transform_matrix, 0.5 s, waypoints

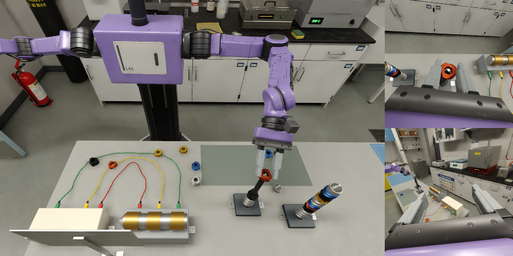R 435 -500 1259, 65 76 -7, 76 -65 9, 94. L 612 425 1058, 76 -14 -64, -17 -98 0, 32. Base. Camera 877 216 1562, -64 0 -76, -2 100 1
right matrix: -0.026 0.758 0.651 0.435 0.114 -0.645 0.756 -0.500 0.993 0.094 -0.070 1.259; gripper: 0.094
left matrix: 0.627 -0.175 0.759 0.612 -0.110 -0.985 -0.136 0.425 0.771 0.002 -0.637 1.058; gripper: 0.032
base: 0.000 0.000 0.000

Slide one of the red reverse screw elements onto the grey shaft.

left matrix: 0.624 -0.174 0.762 0.612 -0.117 -0.985 -0.129 0.425 0.772 -0.008 -0.635 0.968; gripper: 0.023
base: 0.001 0.000 0.000
